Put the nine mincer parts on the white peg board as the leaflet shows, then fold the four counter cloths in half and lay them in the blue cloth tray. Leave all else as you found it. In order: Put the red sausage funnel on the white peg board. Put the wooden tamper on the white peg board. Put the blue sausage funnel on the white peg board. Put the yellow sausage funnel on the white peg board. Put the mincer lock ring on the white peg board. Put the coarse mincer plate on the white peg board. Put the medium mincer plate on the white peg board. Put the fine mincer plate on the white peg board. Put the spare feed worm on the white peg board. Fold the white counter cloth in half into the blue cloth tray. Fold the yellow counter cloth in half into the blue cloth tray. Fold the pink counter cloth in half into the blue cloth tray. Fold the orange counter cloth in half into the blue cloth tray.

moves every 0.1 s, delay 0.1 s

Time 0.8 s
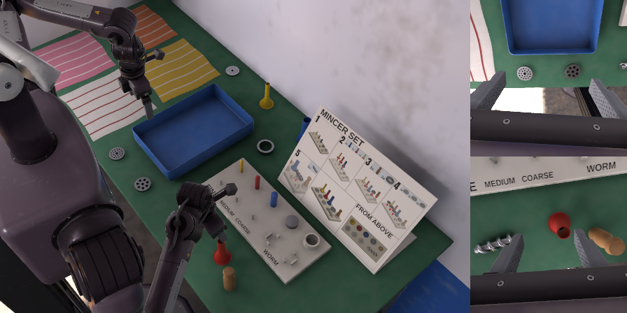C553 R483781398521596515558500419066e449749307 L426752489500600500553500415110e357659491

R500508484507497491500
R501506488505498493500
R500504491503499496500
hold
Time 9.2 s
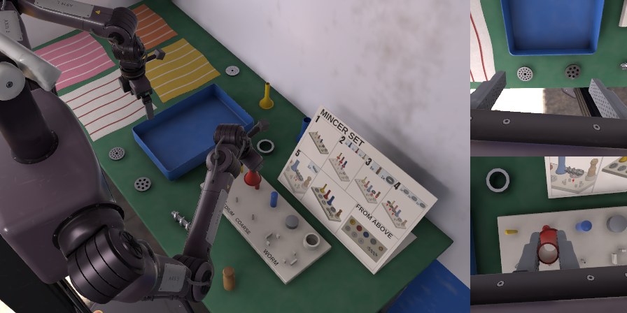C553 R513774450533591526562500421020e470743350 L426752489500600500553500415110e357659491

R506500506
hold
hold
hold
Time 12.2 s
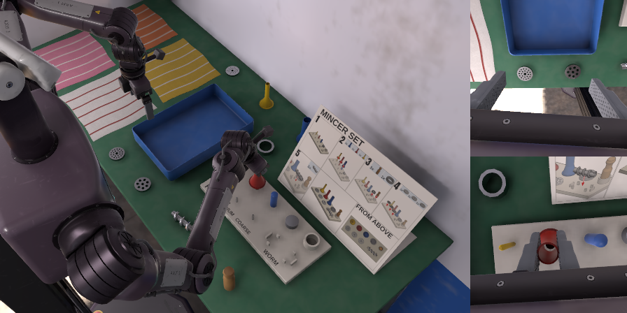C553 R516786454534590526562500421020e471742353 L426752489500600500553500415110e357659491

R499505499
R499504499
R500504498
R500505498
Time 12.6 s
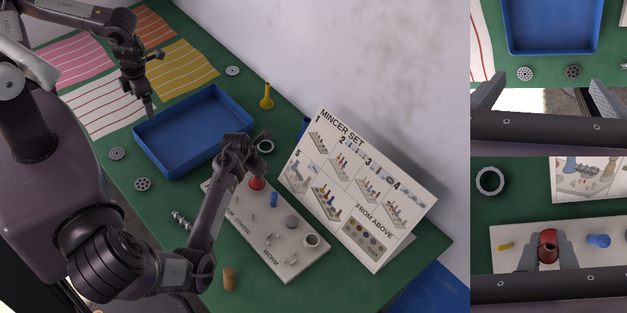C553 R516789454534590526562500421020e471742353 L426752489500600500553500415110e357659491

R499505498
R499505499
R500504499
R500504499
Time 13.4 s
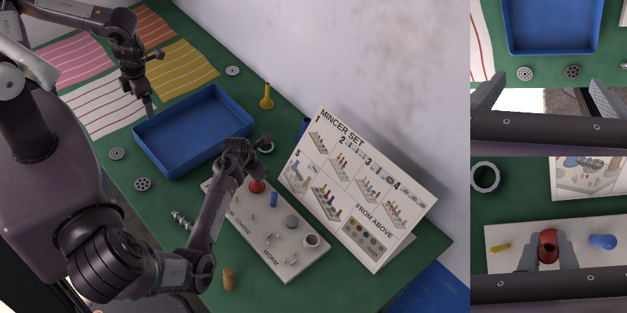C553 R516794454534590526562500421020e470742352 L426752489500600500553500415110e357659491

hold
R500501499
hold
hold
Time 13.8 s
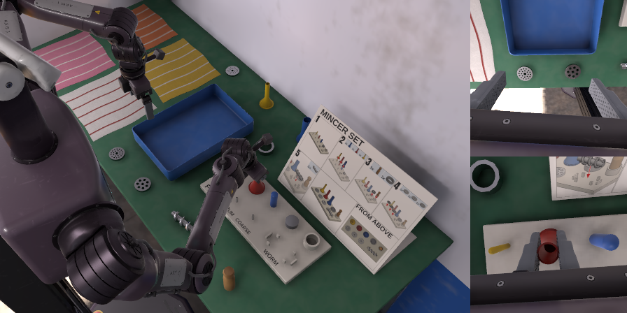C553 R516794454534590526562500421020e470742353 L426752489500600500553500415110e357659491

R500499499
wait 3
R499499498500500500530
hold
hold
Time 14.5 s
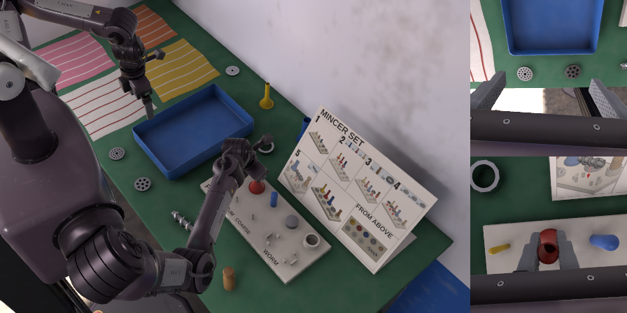C553 R516794454534590526562500421020e470742353 L426752489500600500553500415110e357659491

hold
R500499499
hold
hold
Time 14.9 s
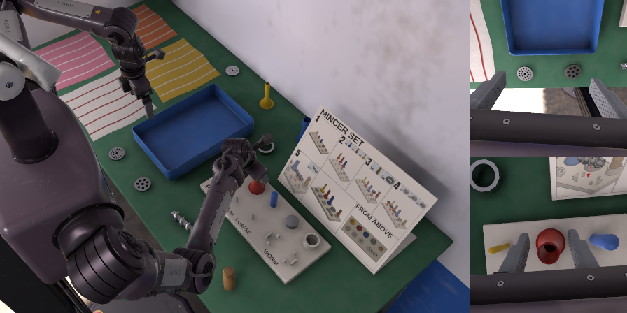C553 R516794454534591526562500421050e470742353 L426752489500600500553500415110e357659491

hold
R497493496
R494486494501501500503
R491479491
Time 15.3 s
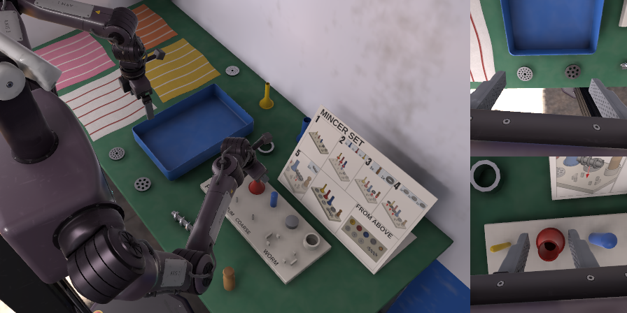C553 R515792454534590526562500421050e470742352 L426752489500600500553500415110e357659491

R488474488500500500505
R486471482
R486474473
R487483464499500501500
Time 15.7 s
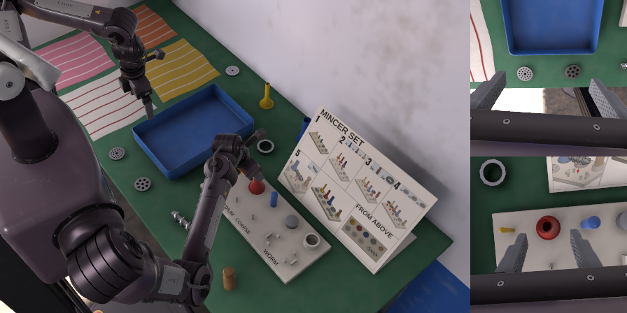C553 R510781447534590527561500421055e469745347 L426752489500600500553500415110e357659491

R488492458499500502503
R489498457499500502500
R489500456
R489500456498501501500
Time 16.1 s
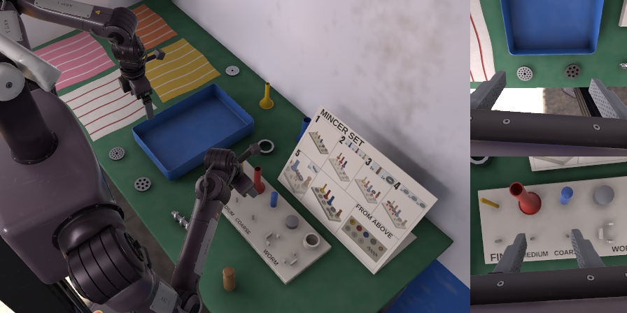C553 R505778430532591526562501421058e464749333 L426752489500600500553500415110e357659491

R489500456498501502504
R489500456
R489500456499500501500
R490500456498500502500
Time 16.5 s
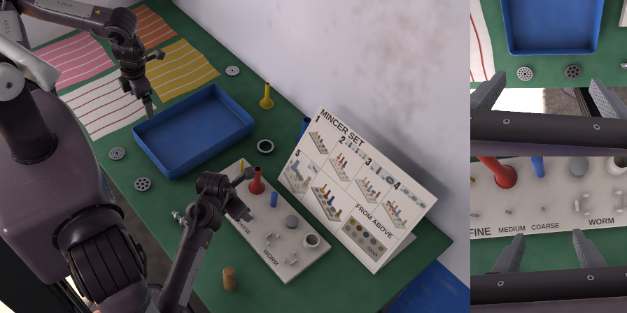C553 R500778410530592524561501421062e455750316 L426752489500600500553500415110e357659491

R489501456
R488502457499501501500
R488504457498501501503
R486507459499500501500
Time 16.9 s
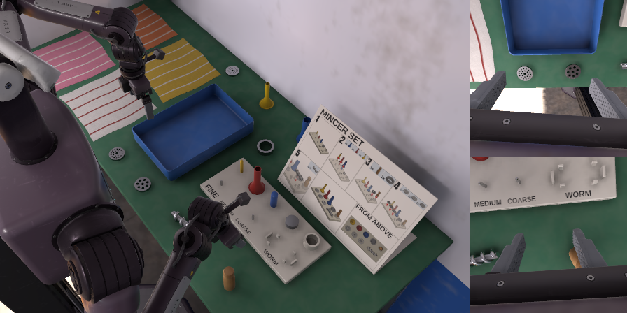C553 R495778391528593522561501421062e442747301 L426752489500600500553500415110e357659491

R485509460
R486510464
R487510470
R490509477
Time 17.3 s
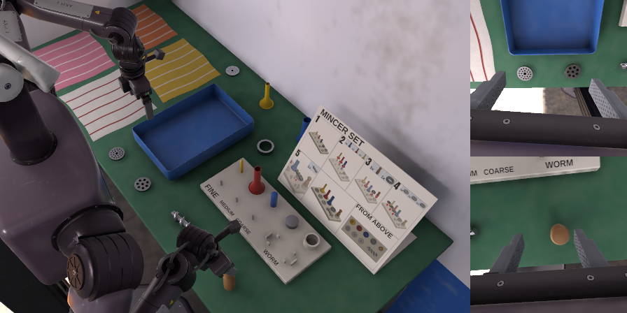C553 R489782375527594522561501421065e427738288 L426752489500600500553500415110e357659491

R493506482
R496503490
hold
hold
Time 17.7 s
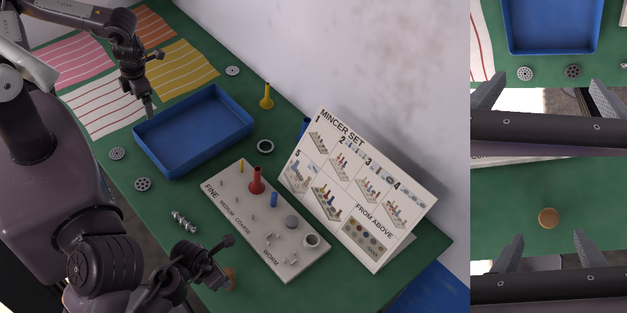C553 R486784369527594522561501421065e421732282 L426752489500600500553500415110e357658491

hold
hold
hold
R499501499
hold
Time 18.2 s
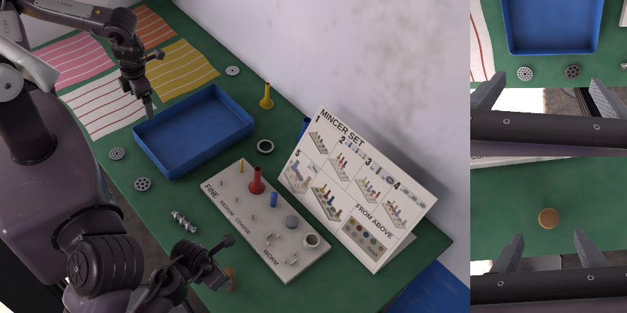C553 R486784369527594522561501421065e421732282 L426752489500600500553500415110e357659491

hold
hold
R502504500
R504510501500500500497
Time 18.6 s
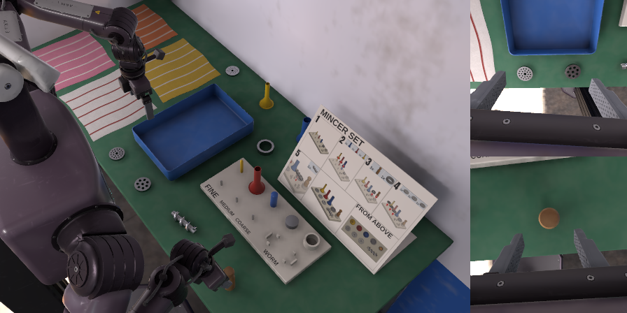C553 R486785369527594522561501421065e422732281 L426752489500600500553500415110e357659491

R505516502
R506520504
R508524505500500500500
R509527505500500500496
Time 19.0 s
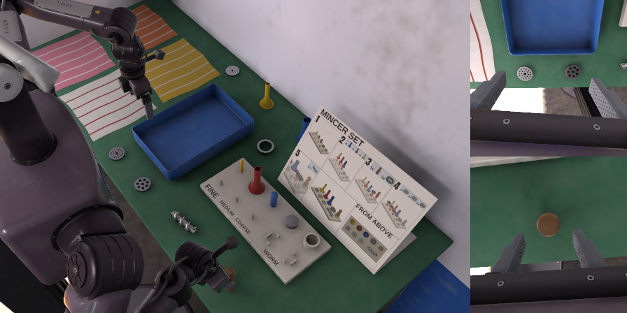C553 R489792371527594521561500421062e423734284 L426752489500600500553500415110e357659491

R509526504
R507522504500499500500
R505516503e509506506
R504511501
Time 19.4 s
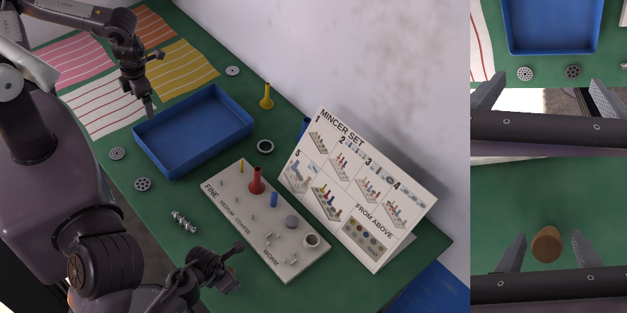C553 R493803374527594521561500421058e427738288 L426752489500600500553500415110e357659491

R502506500500500500500
R500502499
hold
hold
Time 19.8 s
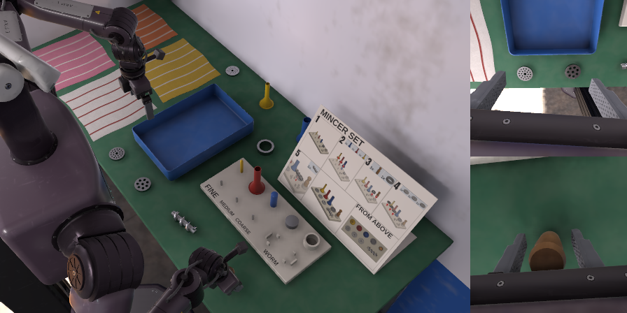C553 R494806374527594521561500421058e429739289 L426752489500600500553500415110e357659491

R499499499500500500494
hold
R500500499
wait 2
R500499499500500500494
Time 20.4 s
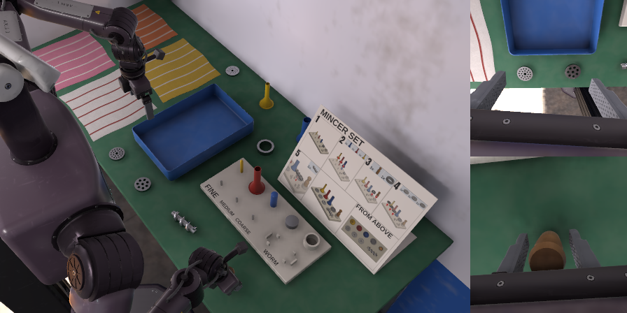C553 R494806374527594521561500421052e429739289 L426752489500600500553500415110e357659491

hold
R500500499500500500494
hold
R499500499501500500494
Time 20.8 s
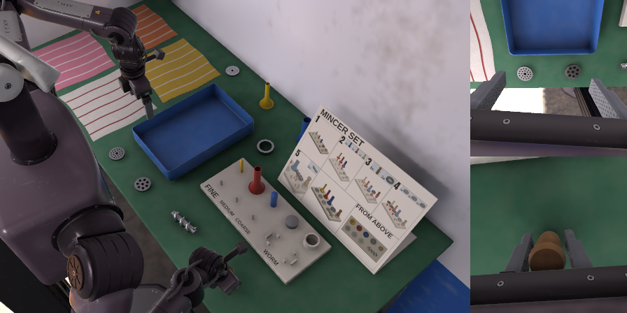C553 R494806374527594520561500421041e429739289 L426752489500600500553500415110e357659491

hold
R500499498500500500494
R500499498
R500499499500500500494
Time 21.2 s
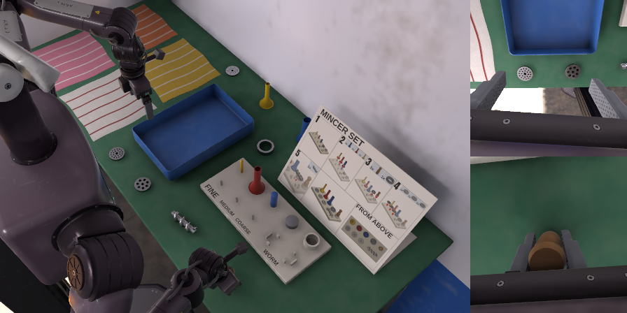C553 R494806374527594521561500421032e428739289 L426752489500600500553500415110e357659491

hold
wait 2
Re514498492
Re528495485
R500500499e532494485
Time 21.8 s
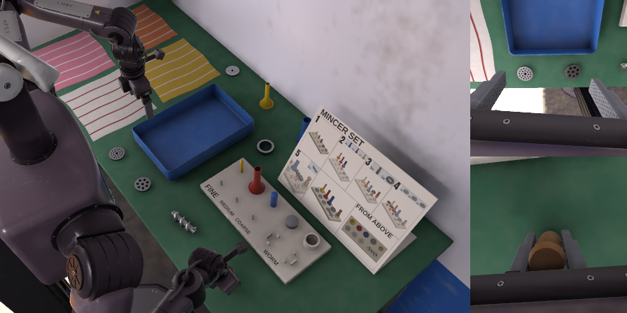C553 R494806374527594521561500421032e431739288 L426752489500600500553500415110e357659491

Re532494487
Re533493489
Re533492491
Re534491493
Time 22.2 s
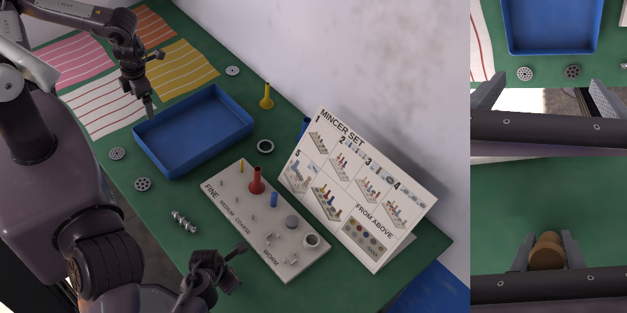C553 R494806374527594521561500421032e446735281 L426752489500600500553500415110e357659491

Re534490495
R500496499e526491497
R500489498e509497499
R499480498e493503501
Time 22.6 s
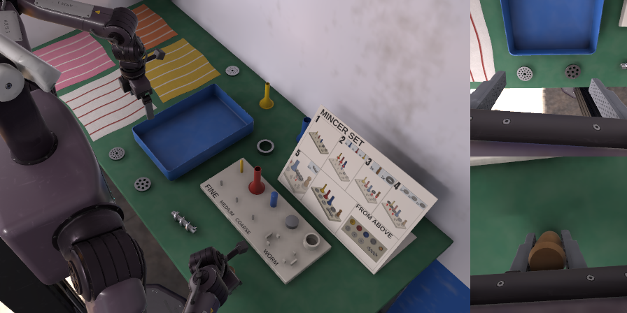C553 R494805374527594521562500421032e461731279 L426752489500600500553500415110e357659491

R498472498e480509504
R501468491e472511506
R507470477e474507502
R510475468e482501497
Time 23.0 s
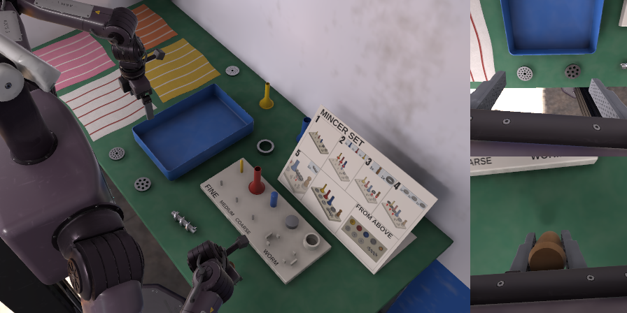C553 R494792371527594522562501421032e454733279 L426752489500600500553500415110e357659491

R510483465e489493491
R509489469e494489487
R507492476e498488488
R504495484e499492492
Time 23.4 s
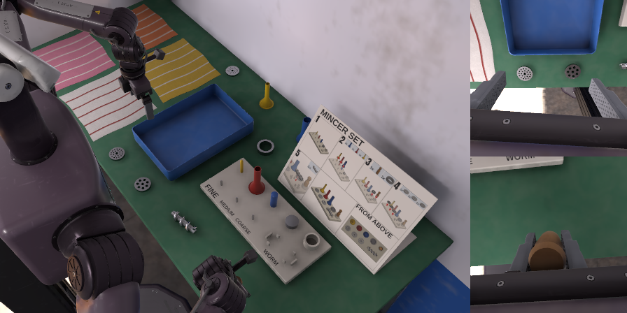C553 R499785358527594521562500421032e448729274 L426752489500600500553500415110e357659491

Re500497496
hold
hold
hold
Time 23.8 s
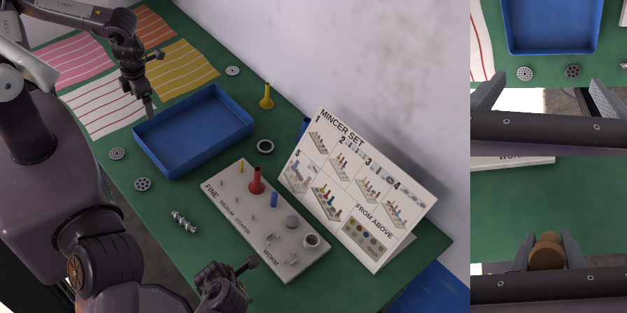C553 R500784355527594521561500421032e448727272 L426752489500600500553500415110e357659491

B503500500
B511500500
R500500499 B523500500
B534500500
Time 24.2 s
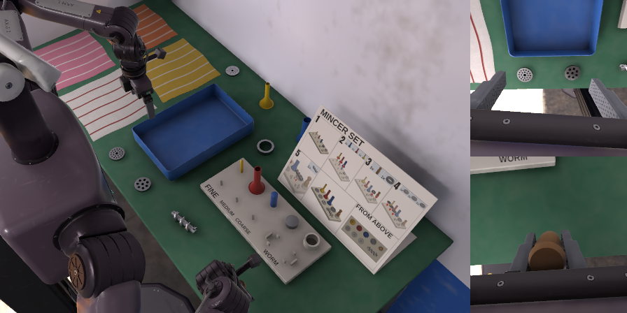C553 R502784357527594521562500421032e450727273 L428752490500600500553500415110e359658492

B542500500
B545500500
B544500501
B539500501
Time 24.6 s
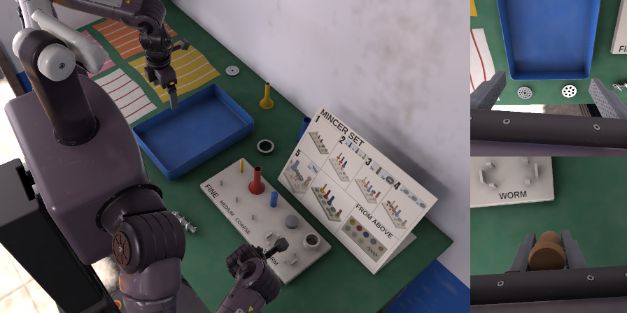C553 R519785367526594521561500421032e464727282 L446752501500600500553500415110e374658501

B530500500
B517500500
hold
hold
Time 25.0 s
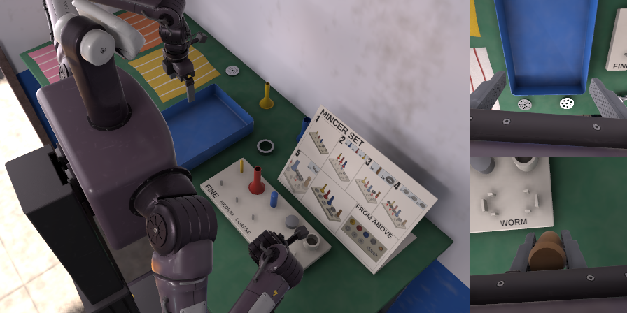C553 R529785373526594521562500421032e475726289 L455752507500600500553500415110e384659508

hold
hold
hold
hold
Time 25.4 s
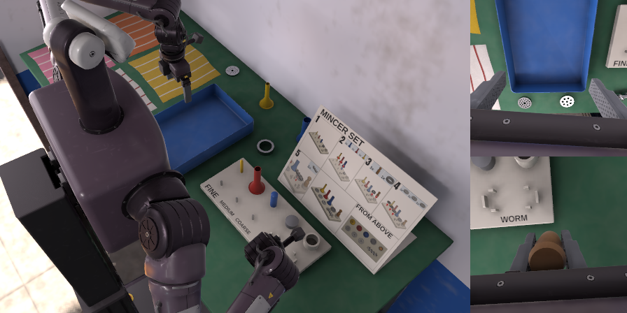C553 R527784372527594521562500421032e475727289 L453752506500600500553500415110e384659508

hold
hold
hold
hold
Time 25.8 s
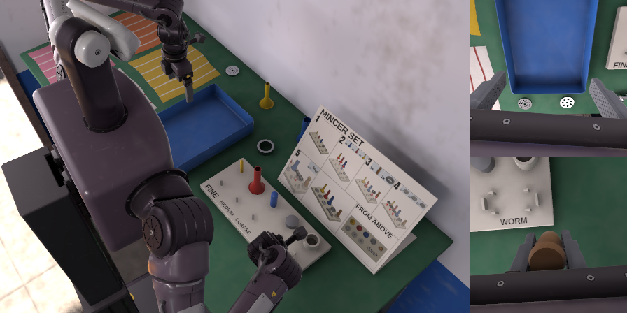C553 R528784373527594521562500421032e476727289 L454752506500600500553500415110e385659508

hold
L501500501
L501501503500500498500
L502501504500500497500e495505499
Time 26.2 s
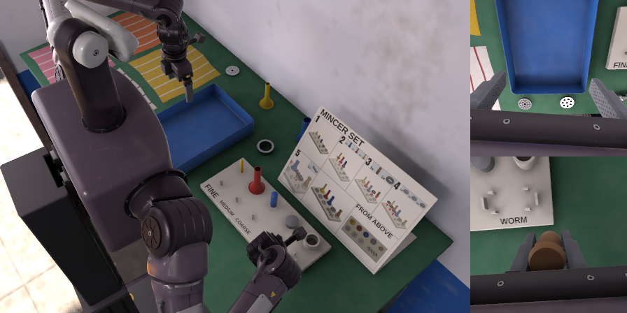C553 R528784373526594521562500421032e476727289 L454752507500600500553500415110e385658508

L503502506499499495500e494504498
L505504509499499494500
L508506510499500492500e489515498
L510508511499501491500
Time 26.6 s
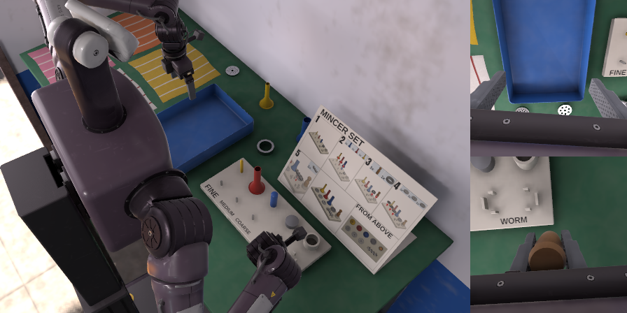C553 R528784373527594521562500421032e476727289 L457754510508600498553494416110e381662507

L513509511499501491500
L516511509499501490500e494522499
L520512508500502489500e496527499
L525513506500504489500e498531500
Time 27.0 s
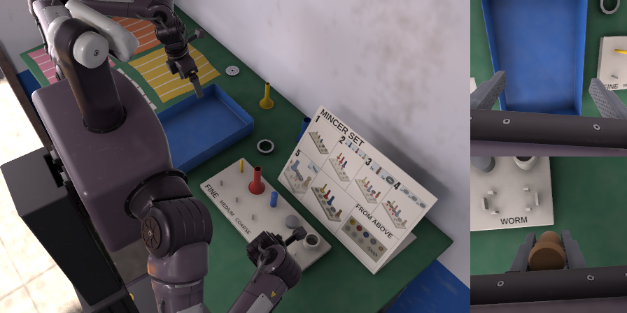C553 R528784373527594521562500421032e476727290 L463759515523597496550485415110e377671507

L528515503501506489500e503531501
L532515500501507489500e508529502
L536514498502507490500e514529503
L539512495503508490500e517528503
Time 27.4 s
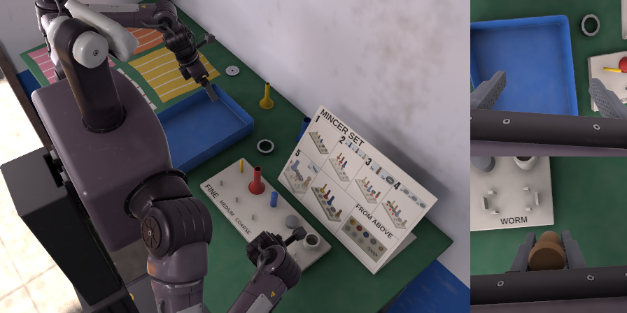C553 R528784373527594521562500421032e476727290 L477766517538592494539478410110e378684507

L541511492504510491500e520526503
L542508490506511492500e524521504
L542506489507511492500e526517504
L540504489507511493500e527513504
